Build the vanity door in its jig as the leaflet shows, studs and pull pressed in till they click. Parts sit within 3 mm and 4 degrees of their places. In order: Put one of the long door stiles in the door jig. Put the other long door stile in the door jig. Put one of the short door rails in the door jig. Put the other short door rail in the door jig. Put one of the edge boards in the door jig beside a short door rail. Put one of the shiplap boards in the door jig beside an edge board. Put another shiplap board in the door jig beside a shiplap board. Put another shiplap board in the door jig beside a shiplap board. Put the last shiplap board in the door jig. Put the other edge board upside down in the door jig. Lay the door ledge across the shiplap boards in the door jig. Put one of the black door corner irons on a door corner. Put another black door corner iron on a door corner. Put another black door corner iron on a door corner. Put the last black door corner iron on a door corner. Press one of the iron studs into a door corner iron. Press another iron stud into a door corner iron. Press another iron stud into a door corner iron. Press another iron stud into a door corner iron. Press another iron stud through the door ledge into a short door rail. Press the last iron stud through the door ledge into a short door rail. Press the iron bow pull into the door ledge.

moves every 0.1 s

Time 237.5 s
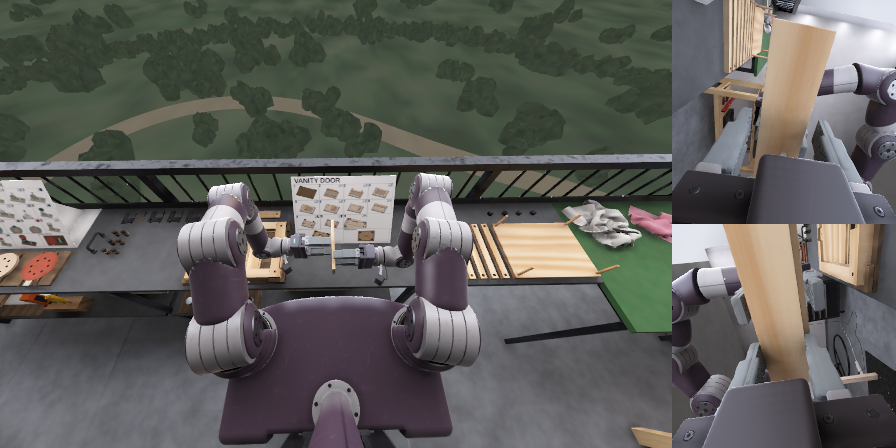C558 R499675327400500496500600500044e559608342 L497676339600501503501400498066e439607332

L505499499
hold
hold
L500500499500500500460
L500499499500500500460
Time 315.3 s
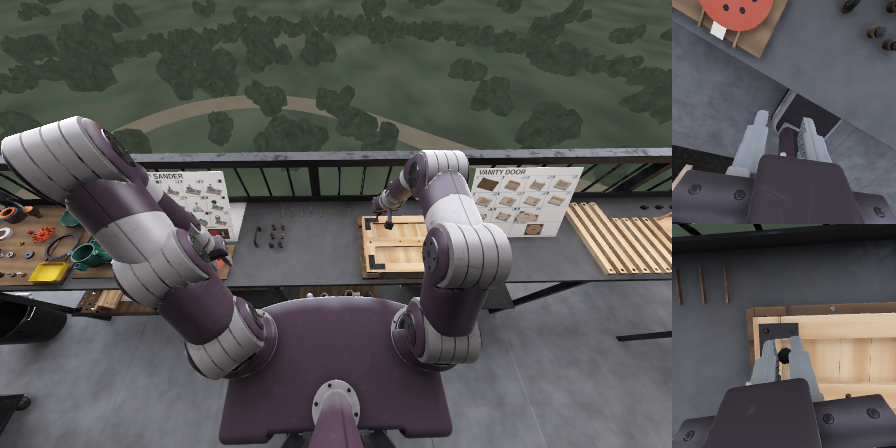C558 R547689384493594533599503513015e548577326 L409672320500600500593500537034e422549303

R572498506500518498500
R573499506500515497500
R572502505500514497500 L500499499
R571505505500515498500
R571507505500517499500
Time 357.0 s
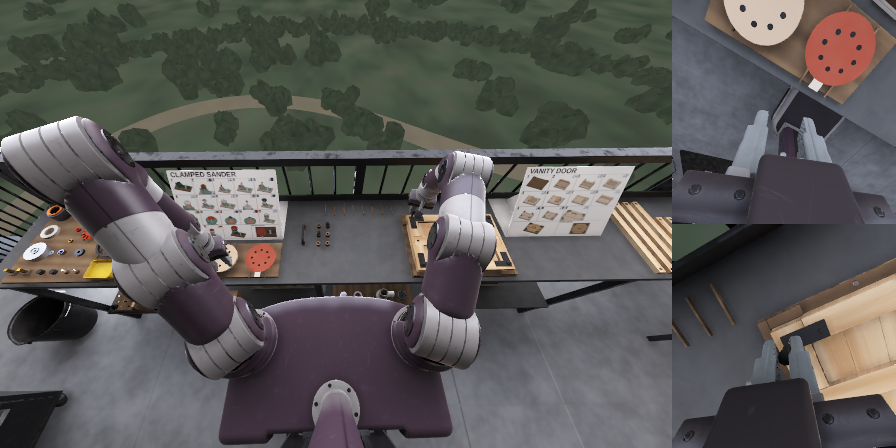C558 R585698391503599517597501477015e569588337 L409672320500600500593500537034e421549303

R508505500
R502502499
R500499499500500500500
R500499499
R500500499
R500504498
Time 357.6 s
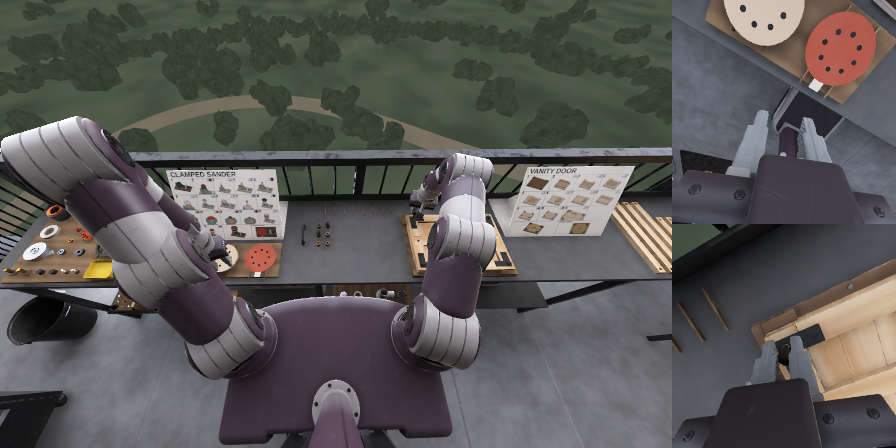C558 R586699391504598517597500477015e570590337 L409672320500600500593500537034e421549303

R499508497499500499500
R499511497
R500513498
R500512499
R500510499
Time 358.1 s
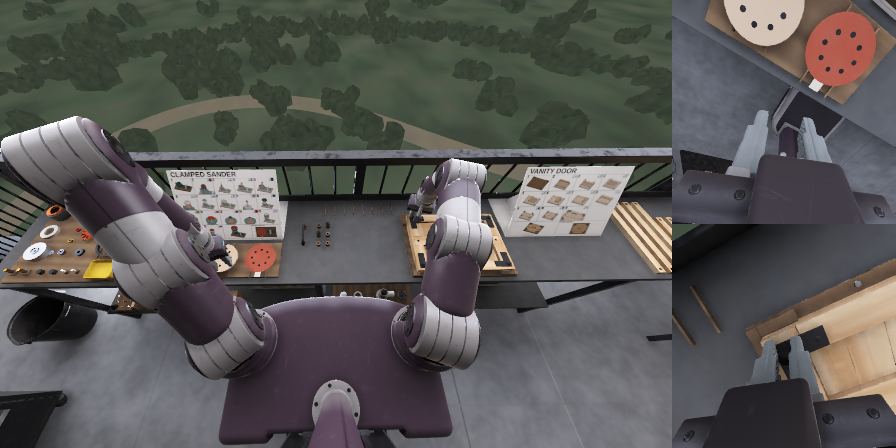C558 R586706390505599516597499477015e570595338 L409672320500600500593500537034e421549303

R500506499
hold
hold
hold
R500505498
R500507499
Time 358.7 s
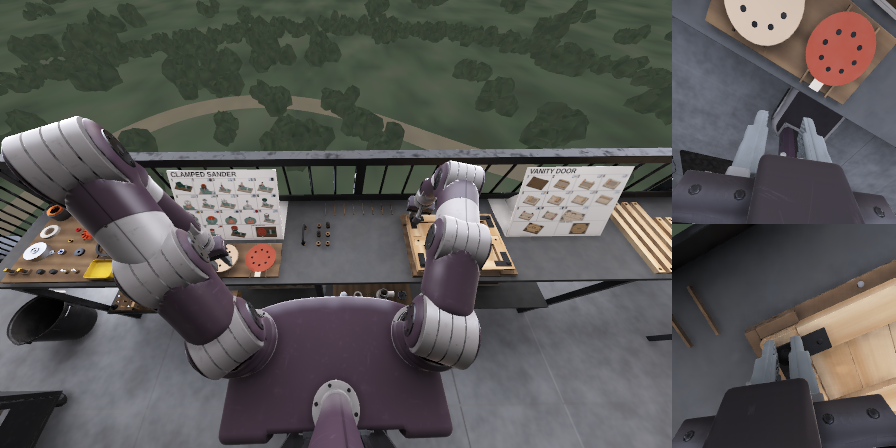C558 R586707391505598517597499477015e571596339 L409672320500600500593500537034e422549304

R500510499
R500511499
R500511499
R500510499
R500506499
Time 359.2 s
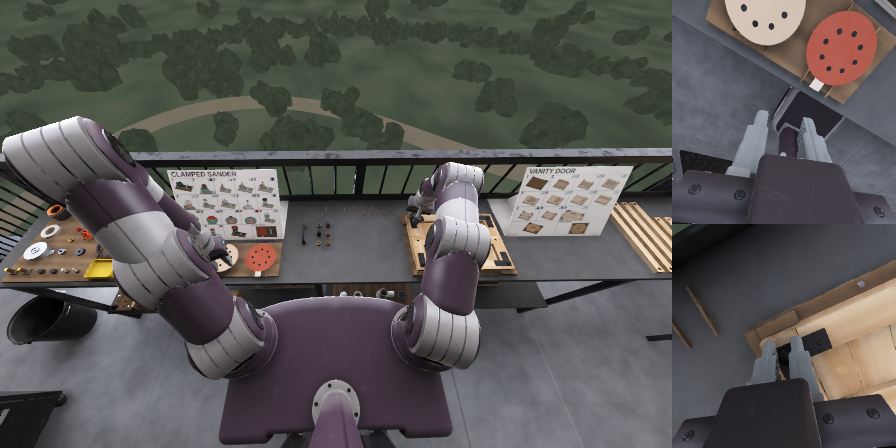C558 R587707391505598517597499477015e571597340 L409673321500600500593500537034e422549304

R500502499
R500498499
R500494499
R500493499
hold
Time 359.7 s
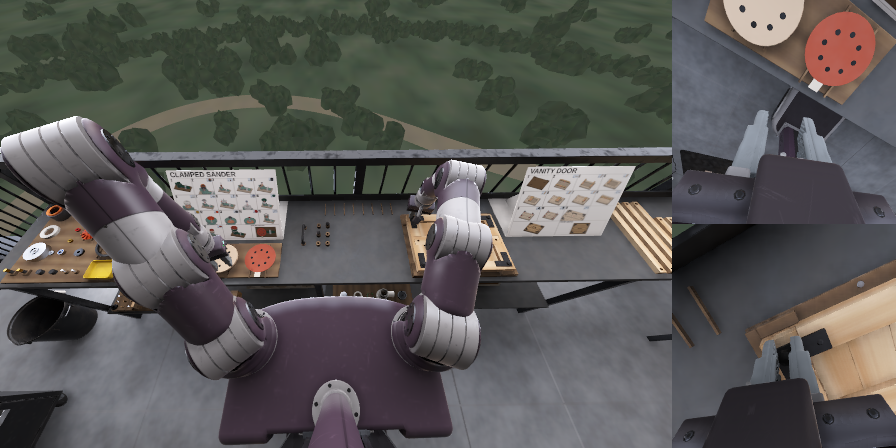C558 R586706390504599517597500476015e570595338 L409672320500600500593500537034e421549303

hold
hold
R500499499
R500501499
hold
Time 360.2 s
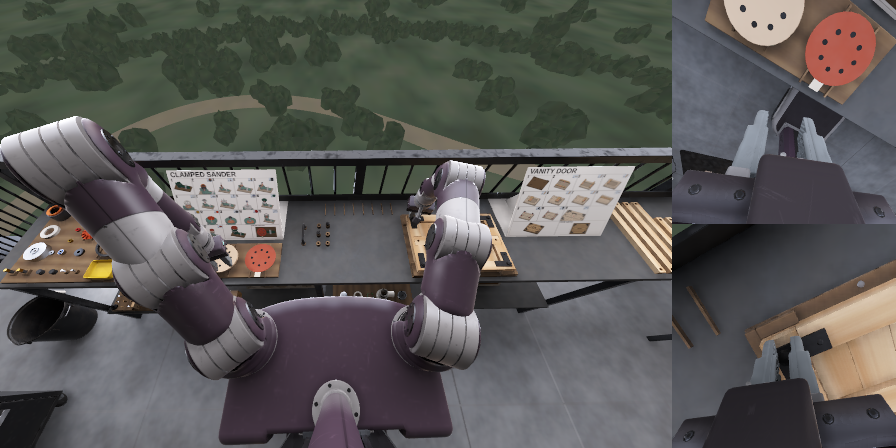C558 R586707390505599516597499477015e570596338 L409672320500600500593500537034e421549303

R500499499500500500512
hold
hold
R500500498
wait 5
R499499499
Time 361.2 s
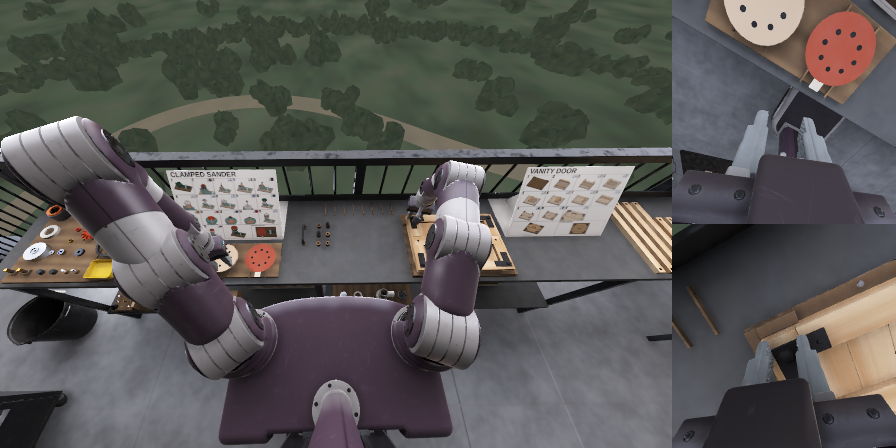C558 R586707390505599516597499476027e570596339 L409672320500600500593500537034e421549303

hold
hold
hold
R500492499
R498484498
R486479497500499500500
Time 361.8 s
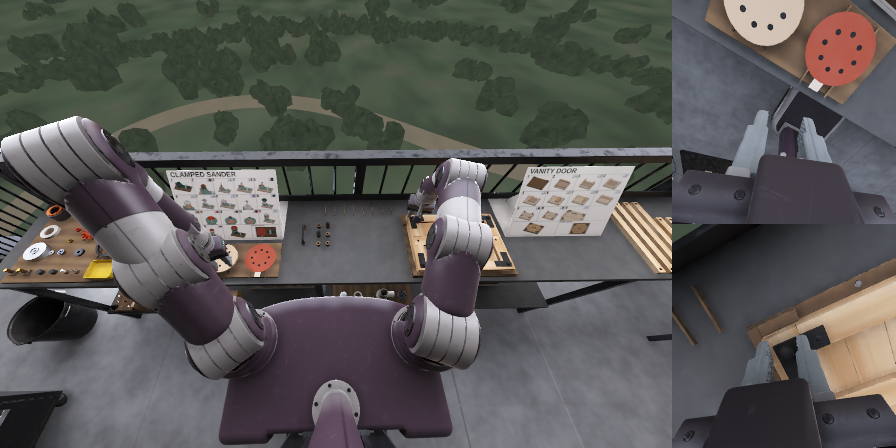C558 R586704390505599517597499476027e570593338 L409672320500600500593500537034e421549303

R471480494500497501500
R454487492499494501500
R442495490497491501500
R435498489496489501500
R435499488496488501500
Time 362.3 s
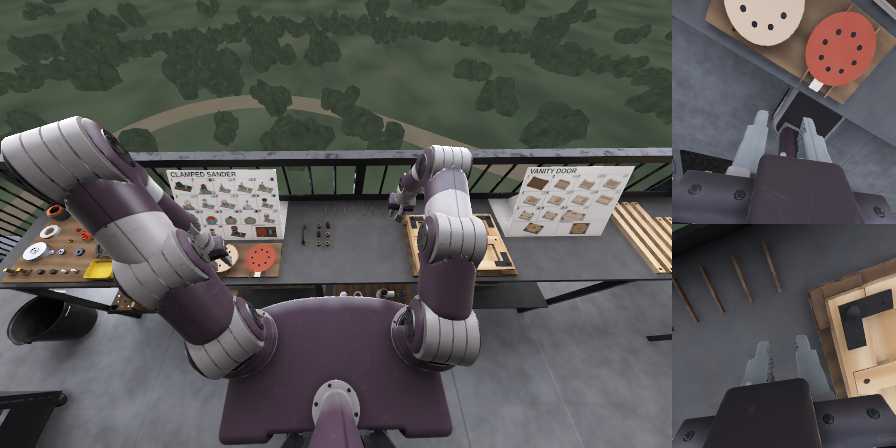C558 R561698386502599514599500489027e555584338 L409672320500600500593500537034e422549303

R435499487496487501500e462494503 Le500499500
R435499487496486502500
R435500487496485501500
R436499487496485500500
R436499488496486500500
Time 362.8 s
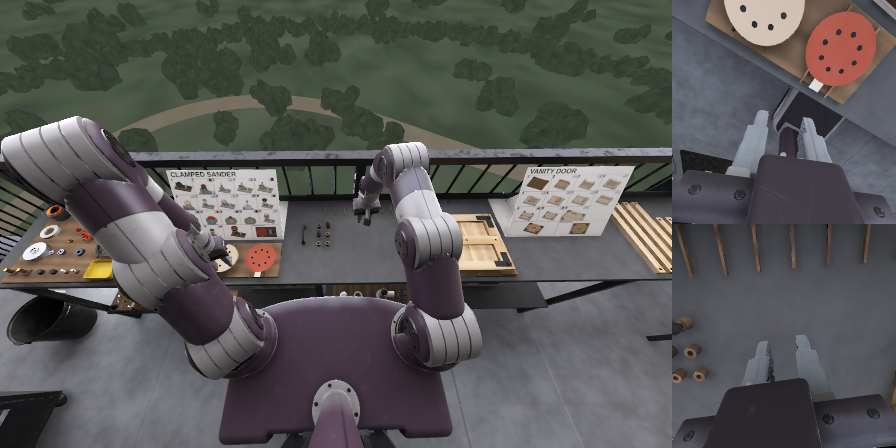C558 R526698379500600507599499515027e534582337 L409672320500600500593500537034e422549303

R435499488496487501500
R436499487497488501500
R437499488497488500500
R444499489498491500500
R454499491498493500500
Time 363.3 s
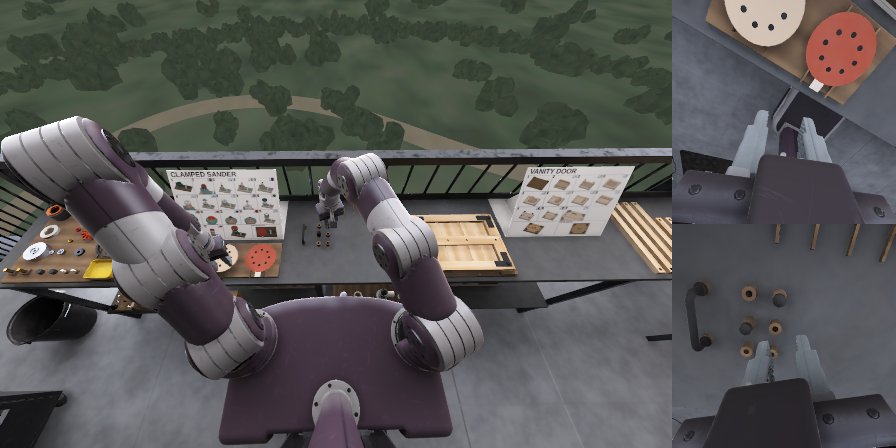C558 R493698373500600501593499535027e513587332 L409673320500600500593500537034e422549303

R467499493499495501500
R480499495
R491499498500499501500
R497499499
hold
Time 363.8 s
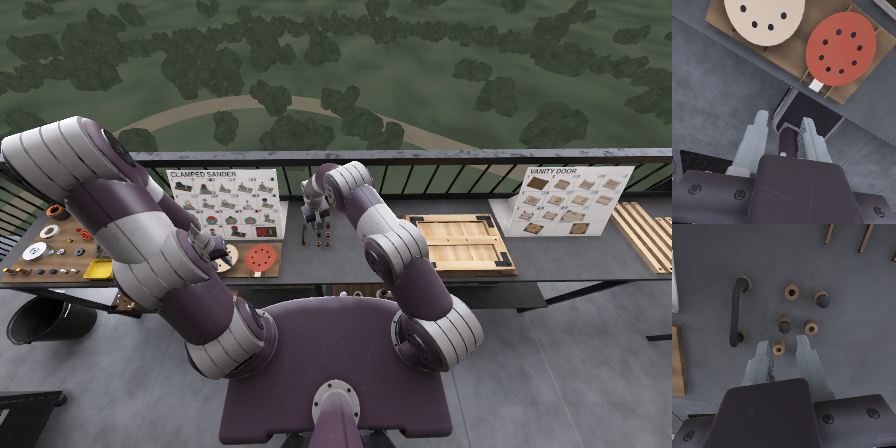C558 R482698372500600500592500540027e508590330 L409672320500600500593500537034e422549303

hold
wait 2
R502499499
R502499500
R502499500
hold
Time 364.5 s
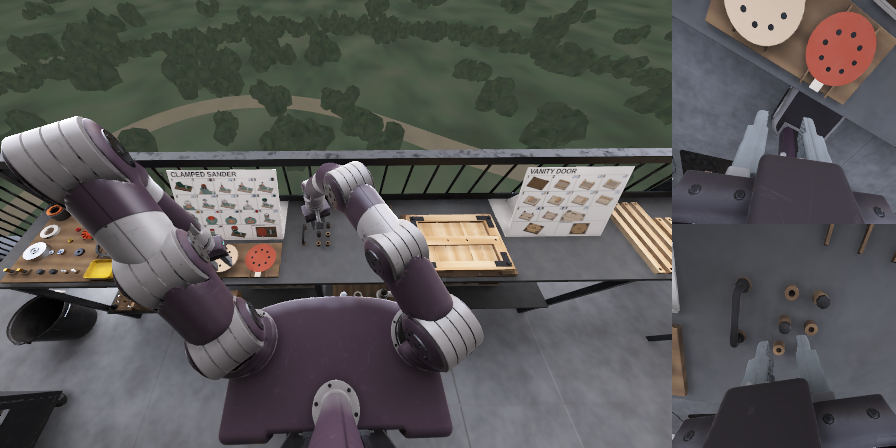C558 R483698372500600500592500540027e508590330 L409672320500600500593500537034e422549303

hold
hold
R501505499
R501511499500501500500
R501518499
R501522499500501500500
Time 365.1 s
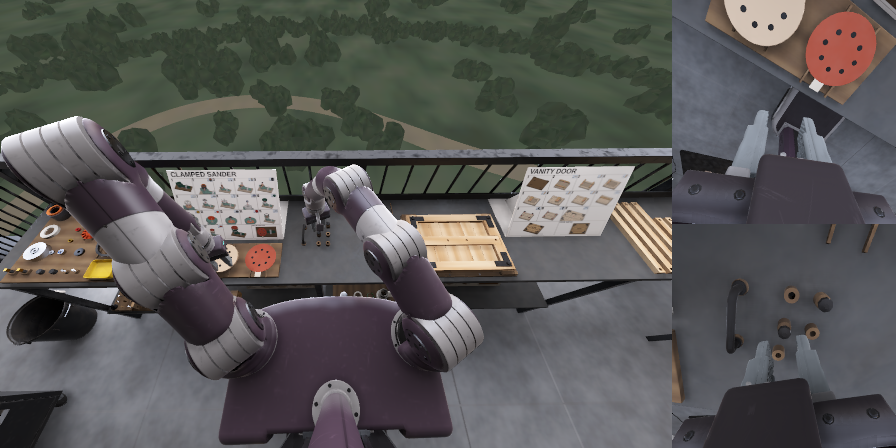C558 R483703372500600500592500539027e508594331 L409672320500600500593500537034e422549303

R501519499
R501515499
R501513499
R501510499
R501505499
